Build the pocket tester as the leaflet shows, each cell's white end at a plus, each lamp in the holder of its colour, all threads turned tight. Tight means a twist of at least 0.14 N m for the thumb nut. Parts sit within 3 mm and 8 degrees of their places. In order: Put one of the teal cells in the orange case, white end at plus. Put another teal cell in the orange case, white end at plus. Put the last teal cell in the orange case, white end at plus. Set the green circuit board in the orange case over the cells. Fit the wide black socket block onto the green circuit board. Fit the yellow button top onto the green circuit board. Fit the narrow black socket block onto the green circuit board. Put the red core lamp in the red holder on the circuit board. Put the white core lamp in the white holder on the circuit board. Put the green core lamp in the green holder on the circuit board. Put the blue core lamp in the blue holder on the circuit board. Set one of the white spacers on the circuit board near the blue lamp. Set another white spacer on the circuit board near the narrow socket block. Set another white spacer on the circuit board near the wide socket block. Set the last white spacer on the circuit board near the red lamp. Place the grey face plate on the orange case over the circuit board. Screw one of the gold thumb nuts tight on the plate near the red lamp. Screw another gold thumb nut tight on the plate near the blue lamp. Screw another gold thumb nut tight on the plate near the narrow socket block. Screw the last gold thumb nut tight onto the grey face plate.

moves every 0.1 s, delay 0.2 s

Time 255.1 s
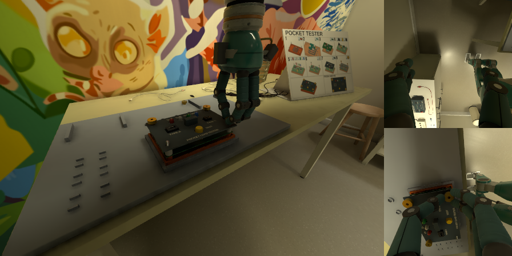C531 R521531317502600496530496405009t500486645i512512646m488512647e593460326 L360454215500600499585500552126t500575645i512426647m488426647e397418154 E469531

R502501500500555500500
R501501500500554500500
R501500499500550500500t500507497i500495498m500493497
R501500499500531500500t500502499i500498499m500498499
R501500500500511500500t500499500i500501500m500501500
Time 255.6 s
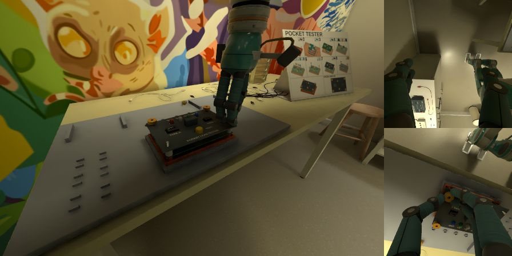C531 R522531317499600497428497431009t500486645i512512646m488512647e596459325 L360454215501600499585500552126t500575645i512426647m488426647e397418154 E469531

Rt500498500i500502500m500502500
R500500500t500497500i500503500m500503500
Rt500496500i500504500m500503500
Rt500498500m500503500
Ri500503500m500504500
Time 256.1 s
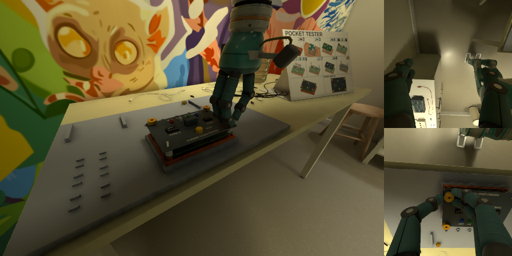C532 R523533314498600497421497439016t500482645i512516646m488515647e597461321 L360456214500600499586500551126t500575645i512426647m488426647e396420153 E469531

R500500500500496500500t500499500
R500499500500475500500
R499499500500453500500e497498502
R499499501500443500500
R498499501500442500500t500499501
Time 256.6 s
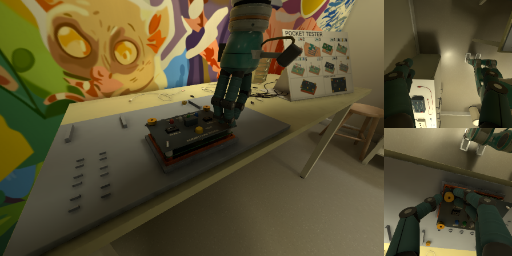C532 R523533314499600496448497414021t500480645i512518646m488519647e596461322 L360456214500600499586500551126t500575645i512426647m488426647e396420153 E469531

R498500500500442500500
R499500500500441500500i500501500
R499500500500441500500e494498503
R499500499500441500500
R499500499500441500500
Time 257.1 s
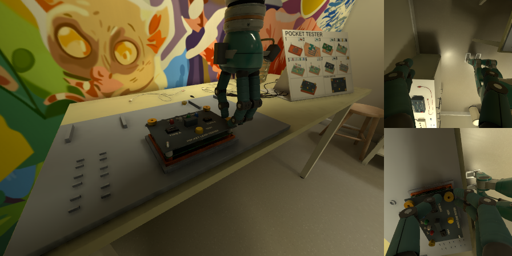C531 R518529319503600496555495416023t500479646i512519646m488519647e590457328 L357452218500600499586500551126t500575645i512426647m488426647e393416157 E469531

R499500499500442500500
R500500499500442500500
R500500499500441500500
R500500499500441500500e499498500
R500500498500442500500
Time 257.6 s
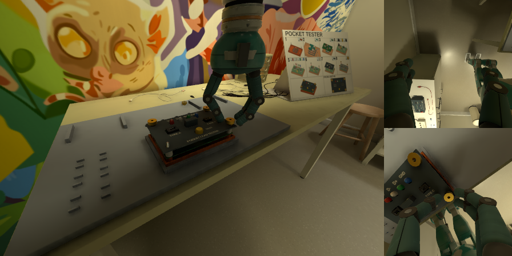C531 R518529319504600500599496513023t500479646i512519646m488519647e588458329 L357452218500600499586500551126t500575645i512426647m488426647e393416157 E469531

R501500499500442500500
R501501499500441500500e503496498
R501500499500441500500
R501500500500441500500
R501501500500442500500
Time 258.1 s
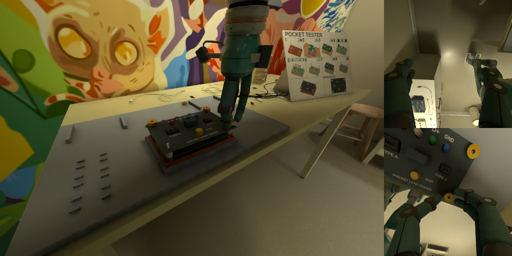C531 R518530318502600503542497591023t500479646i512519646m488519647e589457328 L357453218500600499586500551126t500575645i512426647m488426647e393416156 E469531

R501500500500442500500
R502500500500441500500e503492497
R502501501500441500500t500505500i500496500m500495500
R501500501500442500500t500506500m500494500
R500500501500446500500t500506500i500496501m500494500
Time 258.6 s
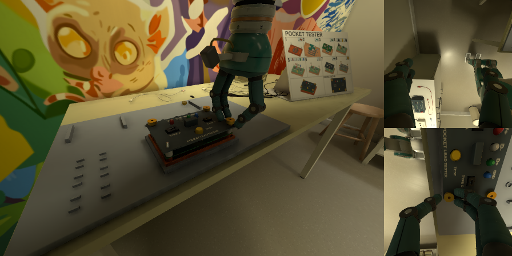C531 R519530318499600502437497577023t500479646i512519646m488519647e591454327 L357453218501600499586500551126t500575645i512426647m488426647e393416157 E469531

R500501501500466500500t500506499i500495500m500494499
R500500501500488500500t500501500i500495500m500499500
Ri500494500
Rt500505498i500497499m500496499
R500500500500504500500t500510496i500495497m500493497
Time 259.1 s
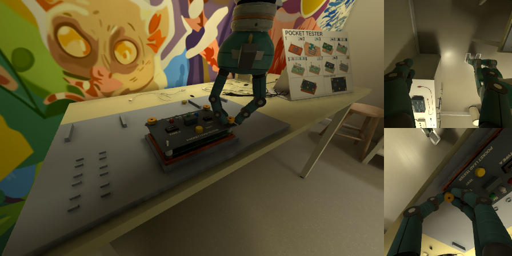C531 R522531316497600500403497524013t500484646i512514647m488514647e596455324 L360454215500600499585500552126t500575645i512426647m488426647e397418154 E469531

R500501499500525500500
R499500499500547500500i500495498
R499500499500557500500t500509497m500493498e494500503
R499500499500558500500t500510496i500494498m500492497
R499500500500559500500t500511495i500493497m500491497
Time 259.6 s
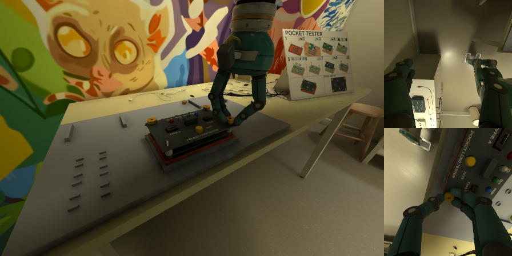C531 R522531316498600502425497566011t500485646i512513646m488513647e595456325 L360454215500600499585500552126t500575645i512426647m488426647e397418154 E469531

R499500500500559500500t500512495i500492497
R498500500500559500500
R498500501500559500500
R499500501500559500500m500491497
R499500501500558500500e497500502
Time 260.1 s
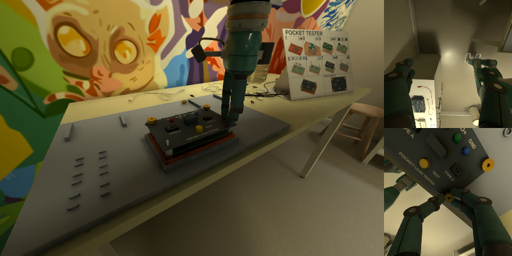C531 R521531316503600503538497593009t500487645i512512646m488513647e592458327 L360454215500600499585500552126t500575645i512426647m488426647e397418155 E469531

R500500501500558500500
R500500501501559500500
R500500501501559500500
R501500501500559500500
R501500500500559500500
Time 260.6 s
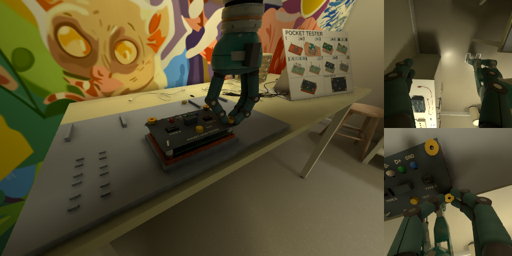C531 R521531317505600500600495507009t500487645i512512646m488513647e591460327 L360454215501600499585500552126t500575645i512426647m488426647e397418154 E469531

R501500500500559500500e503497498
R501500501500558501500
R501500500500558500500
R501500500500559500500
R501500500500559500500
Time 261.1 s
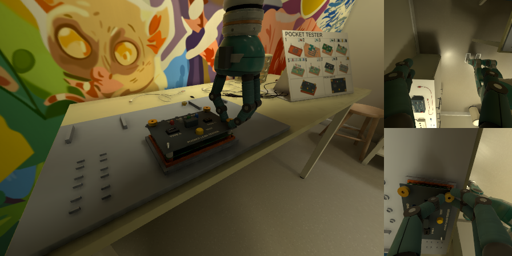C531 R518530319503600496549495413009t500487645i512512646m488512647e590459328 L357453218501600499586500551126t500575645i512426647m488426647e393416156 E469531

R501500499500559500500e505497497
R501500499500559500500
R501500499500558500500
R500500499500554500500t500508497i500495498m500493497e502497499
R500500499500534500500t500503499i500498499m500498499
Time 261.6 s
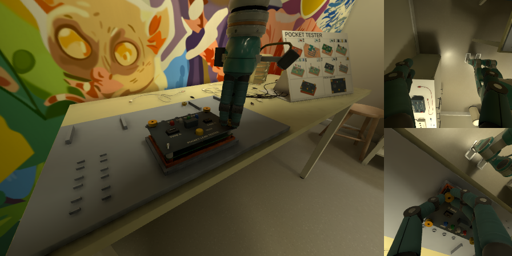C531 R519531319499600496452496412009t500487645i512512646m488512647e592458326 L357453218500600499586500551126t500575645i512426647m488426647e393416156 E469531

R500499499500512500500t500499500i500501500m500501500
Rt500498500i500503500m500502500
Rt500497500i500504500m500503500
Rt500497499i500505500m500504500
Rt500496499m500506500
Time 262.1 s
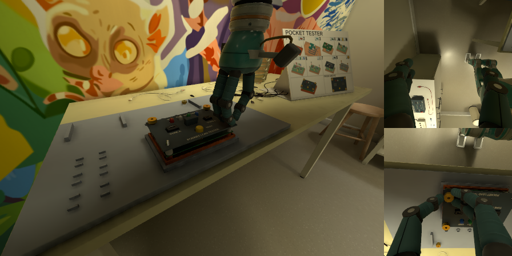C531 R522531317498600497421497439013t500484646i512514646m488514647e596458324 L360454215500600499585500552126t500575645i512426647m488426647e397418154 E469531

Rt500497500i500503500m500504500
R500500501500496500500
R499499501500475500500
R499499501500453500500
R499499501500444500500
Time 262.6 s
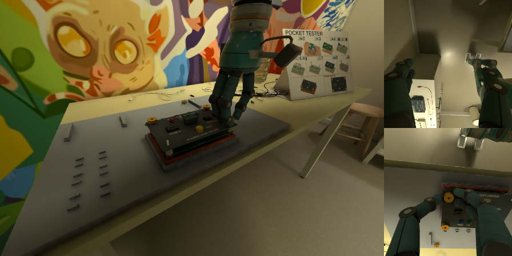C531 R522531317499600497432497426022t500480645i512519646m488519647e595458325 L360454215500600499585500552126t500575645i512426647m488426647e397418154 E469531

R499499500500442500500
R498499500500441500500e496501503
R498500500500441500500
R499501500500441500500
R499501499500441500500e495499503
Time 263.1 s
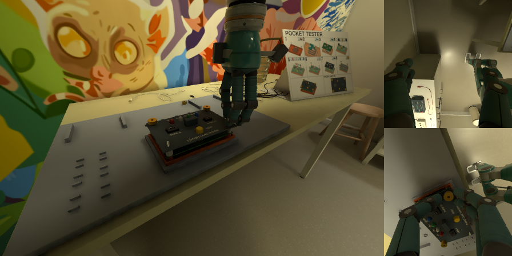C532 R522533315502600496534496406023t500479645i512519646m488519647e594462323 L360456214500600499586500551126t500575645i512426647m488426647e396420153 E469531

R499499499500442500500
R500500499500442500500
R500500499500441500500
R500500499500441500500
R500500499500442500500e499497500
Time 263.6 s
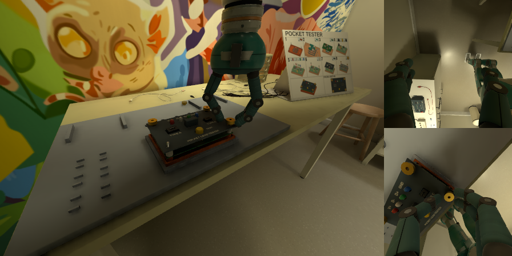C531 R518529319505600499599495491023t500479645i512519646m488519647e588458329 L357452218500600499586500551126t500575645i512426647m488426647e393416157 E469531

R500500498500442500500
R500500499500441500500
R501500499500441500500
R502500500500442500500
R502500500500442500500e504493497
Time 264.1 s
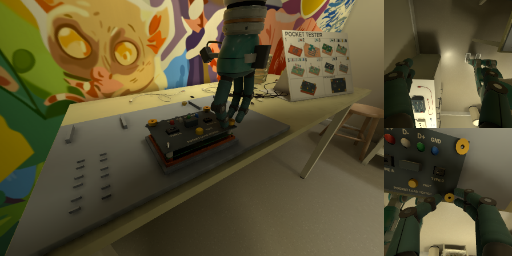C531 R518530318503600503552496585023t500479645i512519646m488519647e589458328 L357453218500600499586500551126t500575645i512426647m488426647e393416157 E469531

R501500499500441500500
R501500500500441500500
R501500501500441500500
R501501501500441500500t500504500i500497500m500496500
R501501501500442500500t500505500i500496500m500495500
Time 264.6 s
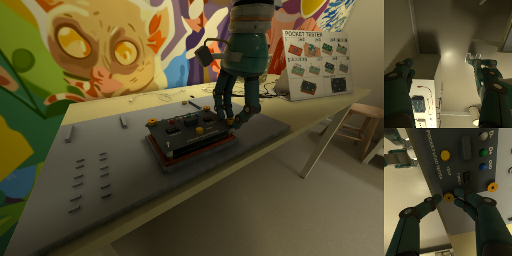C531 R519529318499600503446497584023t500479645i512519646m488519647e592455327 L357452218500600499586500551126t500575645i512426647m488426647e393416157 E469531

R501501501500446499500t500505500m500495500e502496499
R500500501500466499500t500505500i500496500m500495500
R499500500500488500500t500505500i500496500m500495500
Rt500500499i500496501m500495500
R500500500t500500499i500496500m500499499
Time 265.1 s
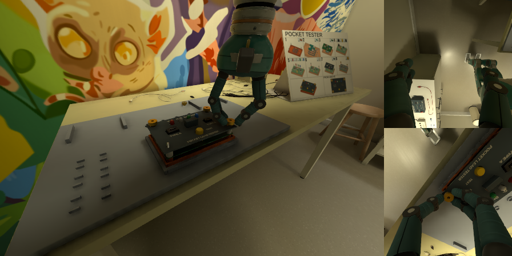C531 R519530318498600501403498525012t500485646i512514646m488514647e593454326 L357453218500600499586500551126t500575645i512426647m488426647e393416157 E469531

R500500500500504500500i500495500m500500499
R500500499500525500500t500506499i500498499m500496499
R500500499500547500500t500510497i500496498m500493498
R499500499500557500500t500510496m500491497e497500503
R499500499500559500500t500510496i500494497m500491496
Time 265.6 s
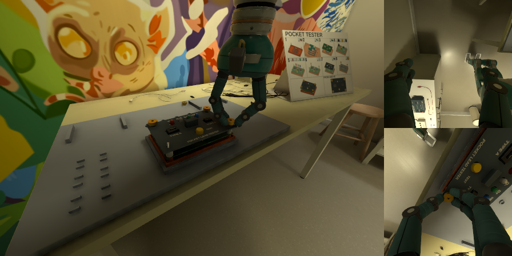C531 R519530318498600502419498558010t500485646i512511647m488513647e592455326 L357453218500600499586500551126t500575645i512426647m488426647e393416157 E469531

R499500500500559500500t500510496i500493497m500490496
R499500500500558500500t500511496
R499500500500558500500
R498500500500559500500
R499500501501559500500e495502503
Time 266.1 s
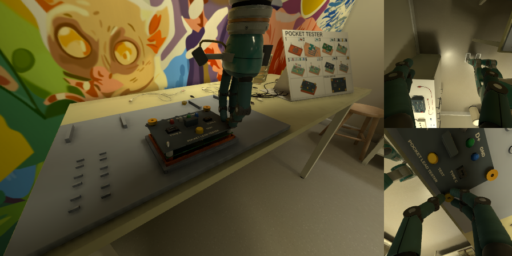C531 R518530318502600503516497599008t500486645i512511646m488512647e590457328 L357452218500600499586500551126t500575645i512426647m488426647e393416157 E469531

R499500501501559500500
R499499501500559501500
R500500501500559501500
R500500501500559500500
R500500501500558500500e498498500
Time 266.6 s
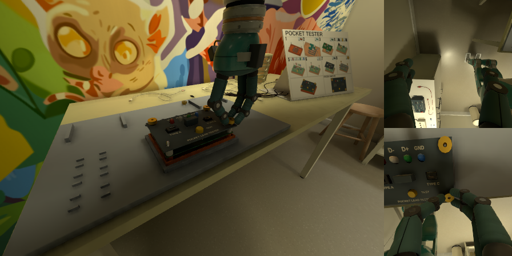C532 R522534314504600500596496528008t500486645i512511646m488512647e592462324 L360456214500600499586500551126t500575645i512426647m488426647e396420153 E469531

R500500501500558500500
R500499501500559500500
R501500501500559500500
R501500500500559500500
R501499500500559500500
